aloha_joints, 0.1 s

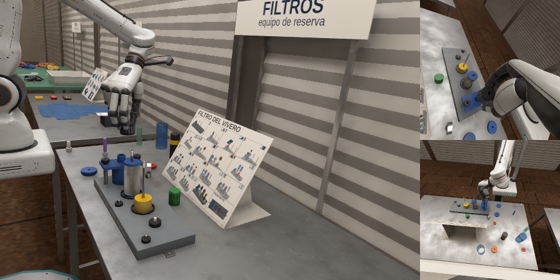R joints 11 2 117 -60 103 104, 402 -181 239, 1 2 -100, -74 -67 -2, 40, tips 22 36 176, 34 97 178, 8 97 178, -14 61 79, -31 59 72. Torso joints 587. Base. Camera 83 -1154 507, 53 79 -29, 84 -53 9
[0.189, 0.040, 2.040, -1.042, 1.792, 1.808, 0.29, 0.022, 0.036, 0.176, 0.034, 0.097, 0.178, 0.008, 0.097, 0.178, -0.014, 0.061, 0.079, -0.031, 0.059, 0.072, 0.587, 0.000, 0.000, 0.000]

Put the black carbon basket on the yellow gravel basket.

[0.285, -0.035, 2.102, -1.095, 1.716, 1.698, 0.18, 0.023, 0.053, 0.172, 0.033, 0.088, 0.176, 0.008, 0.088, 0.175, -0.014, 0.061, 0.079, -0.031, 0.059, 0.072, 0.587, 0.000, 0.000, 0.000]
